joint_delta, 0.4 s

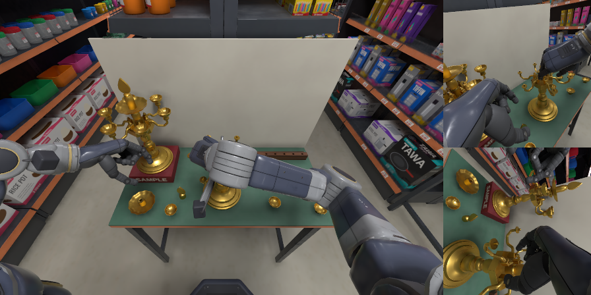R joints 10 62 -68 116 26 -99 12, 434 26 259, 44 -28 -85, 55 84 0, 32, tips 15 14 124, 15 79 125, 6 43 74, -9 40 66, -22 39 60. L joints 90 64 -70 117 103 -71 5, 386 213 291, -6 -52 -85, -90 40 -18, 32, tips 15 -14 124, 15 -79 125, 6 -43 74, -10 -40 66, -21 -39 59. Torso joints 592. Base. Head 0 47. Camera 113 2 673, 68 0 -73, 0 -100 0

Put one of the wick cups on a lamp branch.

R490518528540526444512501t500500500i500500500m500500499r500500500l500500499 L500500500499500500500501t500500500i500500500m500500500l500500499
